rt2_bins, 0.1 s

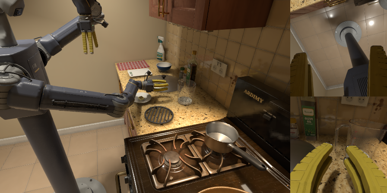R 816 112 94, 99 -12 -7, -12 -99 0, 24. L 354 91 385, 0 0 -100, -19 -98 0, 110. Camera 392 -870 623, 23 83 -50, 96 -27 -2

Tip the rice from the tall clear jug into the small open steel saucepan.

0 138 127 126 128 128 127 201 128 128 128 128 128 128 0
